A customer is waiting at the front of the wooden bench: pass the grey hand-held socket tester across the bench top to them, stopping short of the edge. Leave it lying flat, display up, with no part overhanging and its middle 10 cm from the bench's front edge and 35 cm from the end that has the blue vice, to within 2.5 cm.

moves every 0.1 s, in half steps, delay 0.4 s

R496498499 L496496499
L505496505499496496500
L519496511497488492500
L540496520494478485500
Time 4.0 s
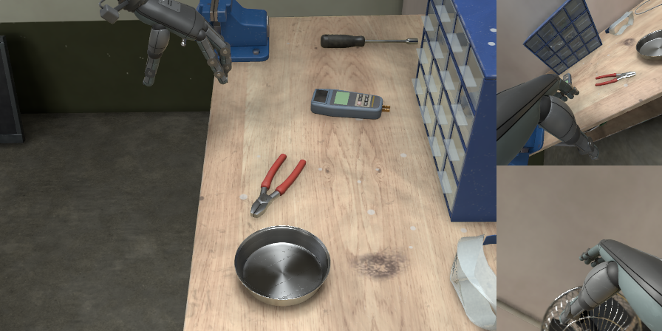C541 R569615263564483575576495435114t518487647i525624648m505625649r485625645l467623622e435650228 L464668501500600500400500495114t518513647i525376648m505376649r485375645l467377622e379565539

L558494529489468478500
L576496535486460474500
L591498541484454471500
R498498500 L605500543482450471500
L613502543482448471500
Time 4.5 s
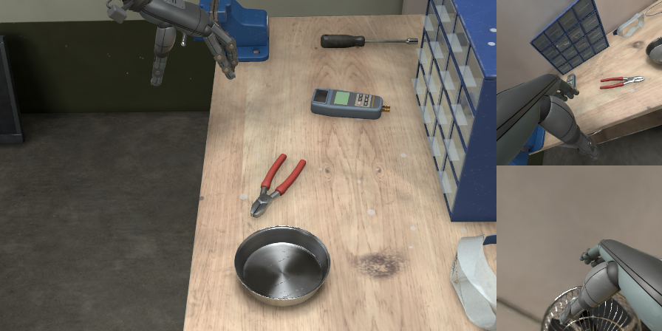C541 R569615263564483575576495435114t518487647i525624648m505625649r485625645l467623622e435650228 L469668503505600498401505487114t518513647i525376648m505376649r485375645l467377622e376570539

L621506542482446471500
L627510543482446473500
L633514542479444477500
L636518540479444479500
L638526536480442483500
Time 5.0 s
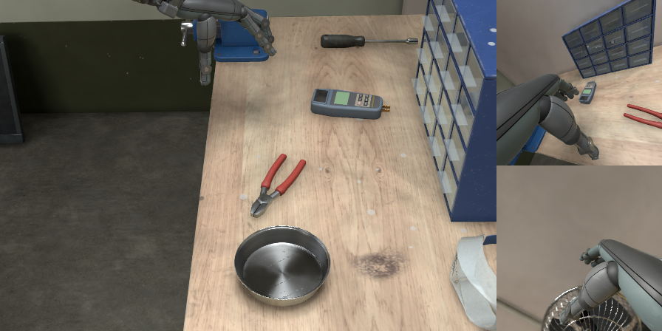C541 R569615264564483575576495435114t518487647i525624648m505625649r485625645l467623622e435650228 L490667511526596491414519454114t518513647i525376648m505375649r485375645l467377622e373603536

L637532532480440485500
L628538527481442489500
L612540520483446491500
L589538515488454496500
L565532509492464499500
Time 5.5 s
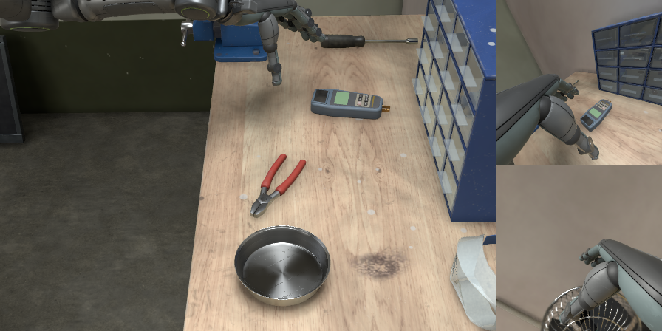C541 R569615264564483575576495435114t518487647i525624648m505625649r485625645l467623622e435650228 L519671520544590491442520421114t518513647i525376648m505375649r485375645l467377622e392639522

L540522506496476499500
hold
L506504503500494498500
hold
hold
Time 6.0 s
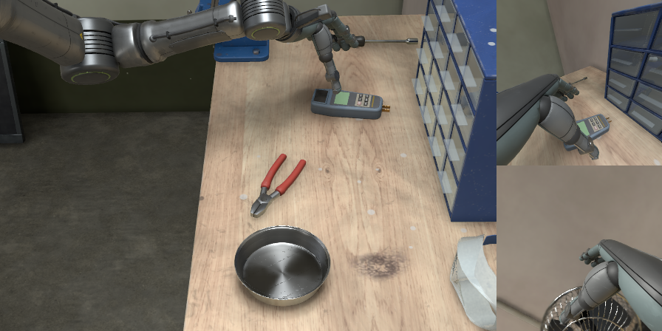C541 R570615263564483575576496435114t518487647i525624648m505625649r485625645l467623622e435650228 L540679524549587497472512405114t518513647i525376648m505375649r485375645l467377622e420655504

L498498500
hold
hold
L496496499
L494496501
hold
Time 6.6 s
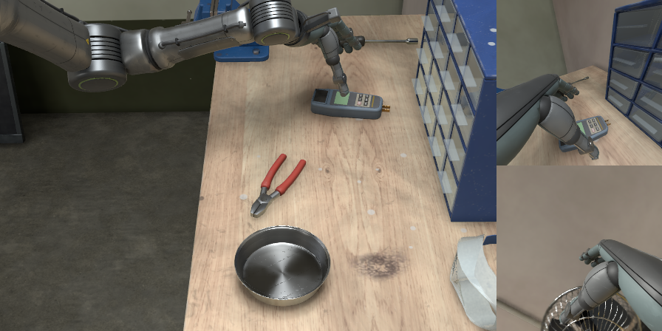C541 R569615263564483575576495435114t518487647i525624648m505625649r485625645l467623622e435650228 L542680525550587499476512404114t518513647i525376648m505375649r485375645l467377622e424657501

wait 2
L498502502
L497522506500498500500t500497501i500504501m500504500r500504500l500503501
L497546510t500493501i500507501m500507500r500507500l500505503
L494570513500496500500t500490501i500509500m500510500r500510500l500507504
L494582513t500489500i500509500m500510500r500510500
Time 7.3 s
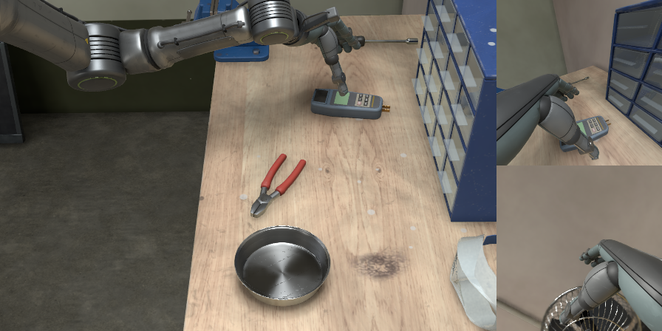C541 R569615263564483575576495435114t518487647i525624648m505625649r485625645l467623622e435650228 L541680525550587499476512404114t518513647i525376648m505375649r485375645l467377622e423657502

L495578509t500490500i500509500m500511500r500510500l501506503
L495566505500498500500t500490500i500510500m500511500r500510500l500506502
L498548502t500490500i500511500m500511500r500511500l500507503
L498532502t500489500i500511500m500510500r500511500l500509502
L498518502t500490500i500510500m500510500r500511500l500510501
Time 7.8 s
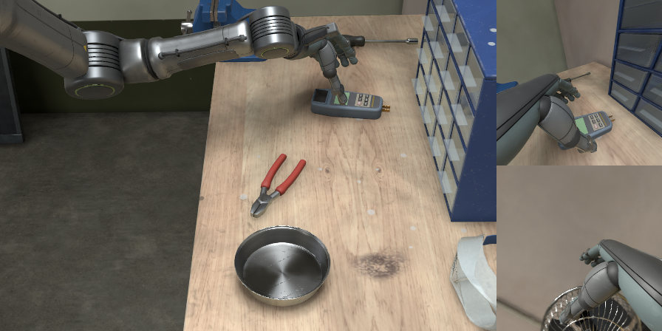C541 R569615263564483575576495435114t518487647i525624648m505625649r485625645l467623622e435650228 L541690527549587499477512403097t518502648i525387649m505386649r485386645l467385626e422660498

Lt500491500i500510500m500511500r500510500l500510500
Lt500501500i500499500m500499500r500503500
Lt499497500i500499500m500498500r500501500
Lt499489499i500502499m500499499
Lt500487498i500505499m500502499r500502500
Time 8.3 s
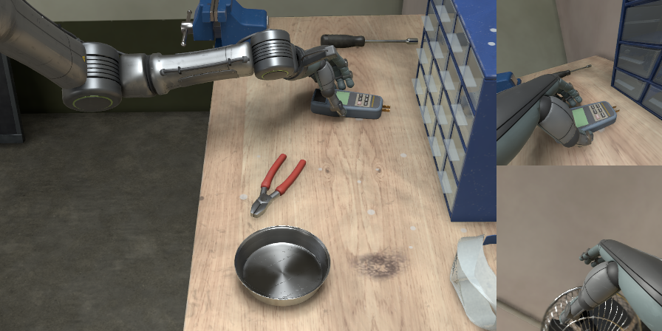C541 R569615263564483575576495435114t518487647i525624648m505625649r485625645l467623622e435650228 L541700528549587500478512403065t518487648i525404649m505403649r485403645l467398630e422663494

Lt500484498i500509499m500507499l500501500
L496498501i500510499m500508499l500504500
L483498504t500485498l500506500
L468498510t500484498r500503499
L445498516
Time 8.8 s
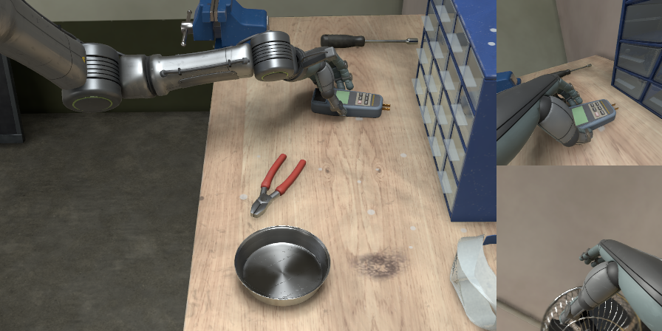C541 R569615263564483575576495435114t518487647i525624648m505625649r485625645l467623622e435650228 L541701528549587500478512403060t519483648i525406649m505404649r485406645l467404630e422663494

L426498522r500503500
L409498525
L399498528
L395500529
L392500531
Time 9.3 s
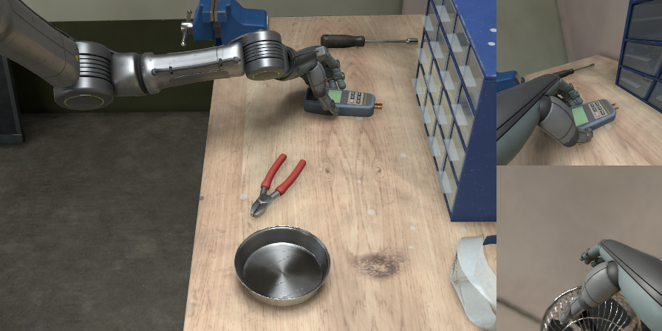C541 R570615263564483575576495435114t518487647i525624648m505625649r485625645l467623622e435650228 L535701529549587500478512403059t520483648i525408649m505406649r485407644l467409630e418663496

L390500531
L390500531
L399500528t498483497i499507499
L414500524
L433498519
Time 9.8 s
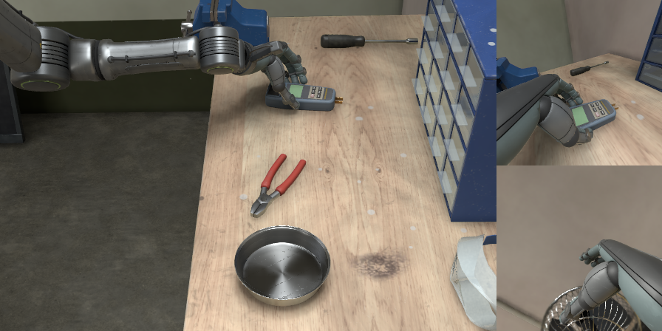C541 R569615263564483575576495435114t518487647i525624648m505625649r485625645l467623622e435650228 L515701535550587500478513403058t520483648i525408649m505406649r485407645l467409630e397659505

L452498513
L473498508
hold
L494500501
hold
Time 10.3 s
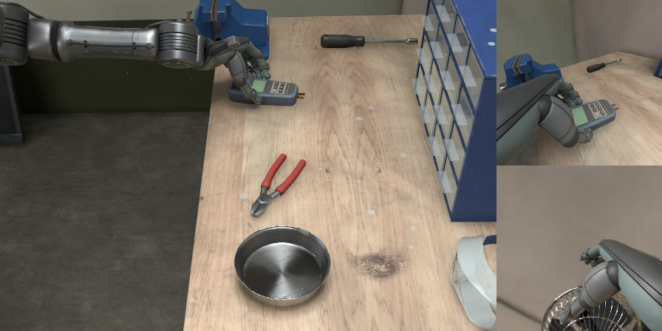C541 R569615263564483575576495435114t518487647i525624648m505625649r485625645l467623622e435650228 L496701540550587500478512403059t519484648i525408649m505406649r485407645l467409630e379650512

hold
hold
L498498500t499491500i500504500m500503500r500501500
L498496500t500499500i500500501m500500501r500501500l500499500
L498492500t500501500i500499500m500499500r500499500
L498484500
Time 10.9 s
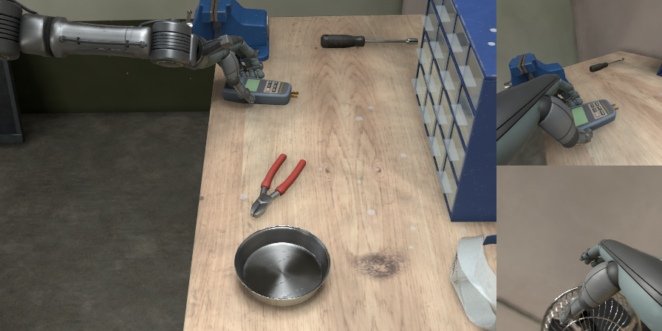C541 R569615263564483575576495435114t518487647i525624648m505625649r485625645l467623622e435650228 L494701541549587500478512403059t519484648i525408649m505406649r485407645l467409630e375648513

L498468498i500499499m500499499r500498500l500499500
L497450495t500501500i500498500m500498500r500498500l500498500
L491430491t500504500i500494500m500495500r500495500l500494500
L486418486t500507500i500491500m500492500r500491500l501490500
L479412479t499509500i500489500m500490500r500489500l500485499
L473414474t499509500i500489500m500489500r500489500l500486498
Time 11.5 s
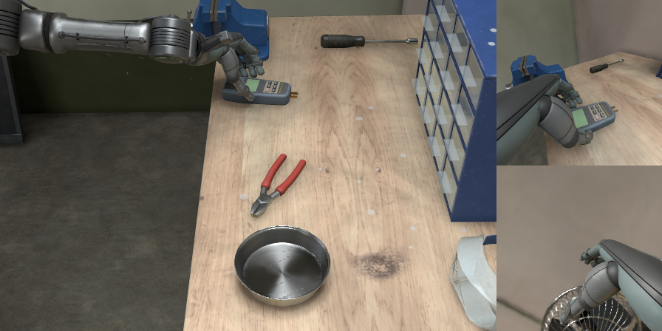C541 R569615264564483575576495435114t518487647i525624648m505625649r485625645l467623622e435650228 L494698541549587500478512403062t519486648i525407649m504405649r485405645l467408630e375646515

L472428472t500510500i500489500m500489500r500489500l500489497
L475444474t500508500i500492500l500494497
L482466483
Ll500498499
Ll501501501
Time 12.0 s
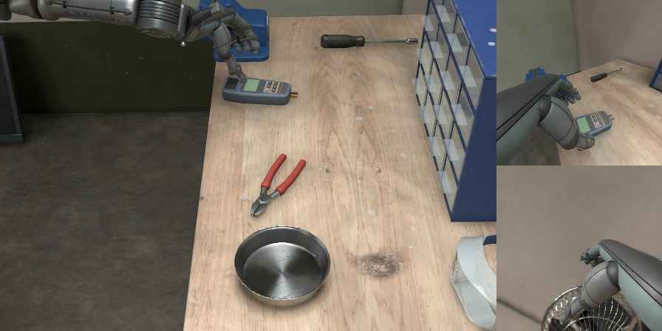C541 R569615263564483575576495435114t518487647i525624648m505625649r485625645l467623622e435650228 L490681538549587500479512403087t518497648i525392649m504391649r485391645l467389628e373633524

hold
Ll500499500
Ll499499499
hold
hold
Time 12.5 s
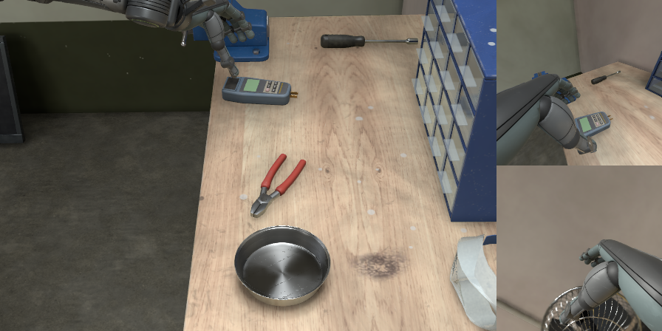C541 R569615263564483575576495435114t518487647i525624648m505625649r485625645l467623622e435650228 L488676535549587500478512403100t518504648i525386649m504386649r485386645l467385626e371625528

hold
hold
hold
hold
hold
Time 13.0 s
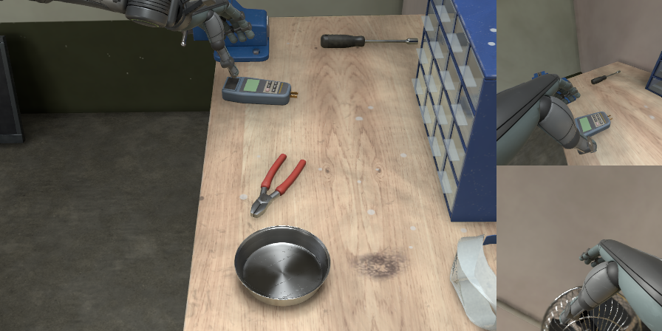C541 R569615263564483575576495435114t518487647i525624648m505625649r485625645l467623622e435650228 L488676535549587500478512403100t518504648i525386649m504386649r485386645l468389628e371625528

hold
hold
hold
hold
hold
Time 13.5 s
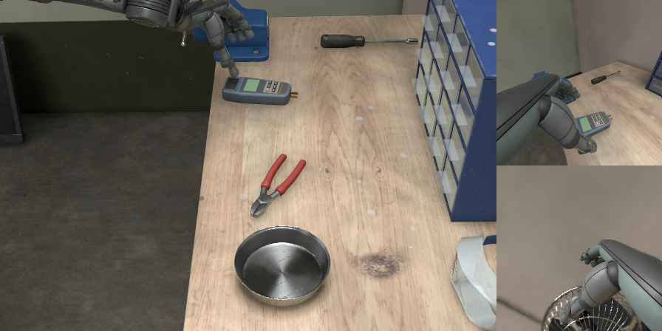C541 R569615263564483575576495435114t518487647i525624648m505625649r485625645l467623622e435650228 L488676535549587500478512403100t518504648i525386649m504386649r485386645l468389628e371625528

hold
hold
hold
hold
hold
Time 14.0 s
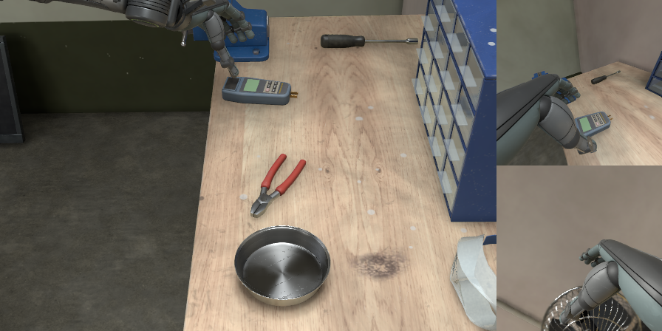C541 R569615263564483575576495435114t518487647i525624648m505625649r485625645l467623622e435650228 L488676535549587500478512403100t518504648i525386649m504386649r485386645l468389628e371625528

done
